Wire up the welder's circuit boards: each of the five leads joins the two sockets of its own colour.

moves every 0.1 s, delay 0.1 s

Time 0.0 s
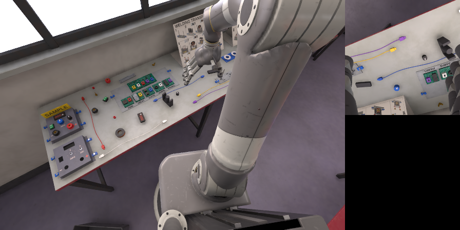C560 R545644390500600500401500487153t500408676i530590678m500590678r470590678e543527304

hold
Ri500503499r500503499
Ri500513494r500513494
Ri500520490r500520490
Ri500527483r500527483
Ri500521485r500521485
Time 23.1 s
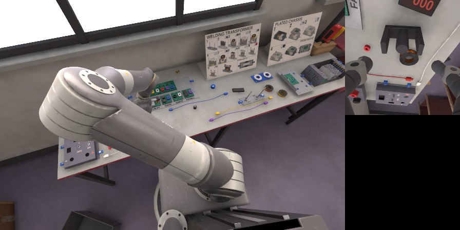C560 R458686350470594484546500411096t500439676i530624657m500558678r470624657e469556287

R496490504501498499500t500504500m500496500e500499494
R491480508503496498500t500512500m500488500e501496488
R482478512507492497500m500488499e499497483
R475480517510489496500t500509499m500488493e495502481
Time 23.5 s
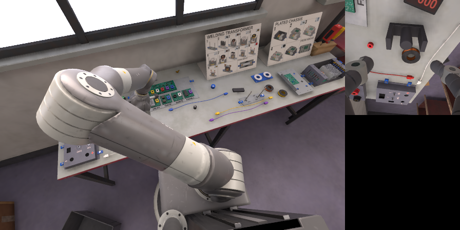C560 R456680352472595486550502413083t500446676i530624657m500551678r470624657e469555282

R470483521511487495500t500509492m500488486e491508484
R468486523511487494500t500511486m500488484e489512487
R468488524511487495500t500512484m500489489e487515490
R468490523511487495500t500511488m500490495
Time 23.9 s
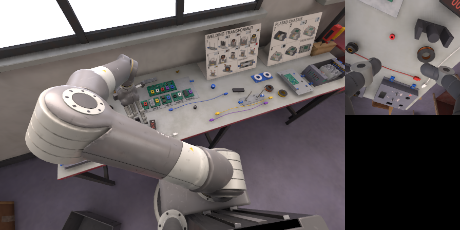C560 R442673362482598498567511426053t500459667i530624657m500534663r470624657e464560277

R468493523512487495500m500491499
R468495524512487495500t500504498m500495500
R469496523512487495500t500503501m500495500
R470497523512487496500t500505502
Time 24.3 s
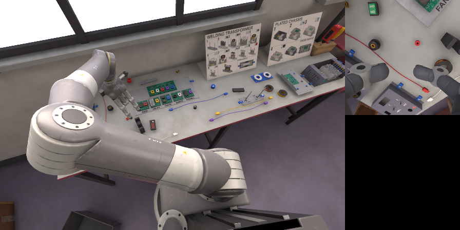C560 R428670373489599511582516444034t500468656i530624657m500525660r470624657e458569275

R471499522512487496500t500503501m500499500
R472500523512487495500t500507498i500497502m500493496r500497502
R472501522512487495500t500503500i500501500m500499500r500501500
R473503521512487496500t500503499i500499501m500494498r500499501
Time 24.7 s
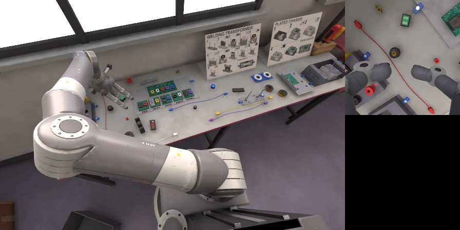C560 R415669383493596527592516465024t500474657i530623658m500520658r470623658e453578276

R475505521512487496500t500508496i500496504m500487494r500496504
R476506521511487495500t500501500i500501499m500503501r500501499
R477508520511487495500
R479509519512487496500i500503497r500503497
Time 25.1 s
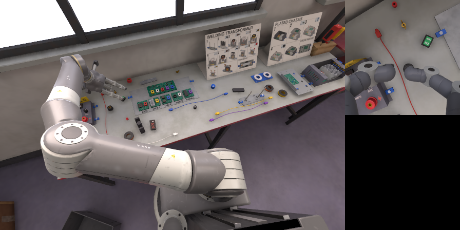C560 R403672393494591541598512488015t500478656i530622659m500516657r470622659e449589277

R480511518512486496500
R481513518512486496500t500499501
R483516517512487496500
R484518516512487496500
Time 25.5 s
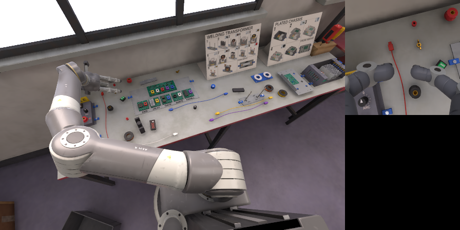C560 R394677401490583554599505510024t500475658i530624657m500522660r470624657e447600278

R486521515512487495500
R488526514512488496500
R490532513510490497500
R493537511507492498500
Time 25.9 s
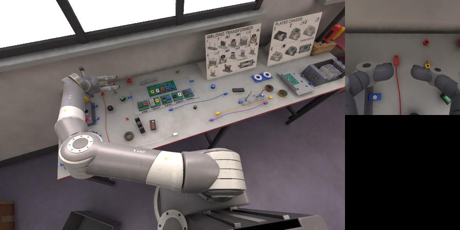C560 R387687407484574565595494529024t500475658i530624657m500522660r470624657e445613279

R497537508504496499500
R499533505
R500525502
R500520500
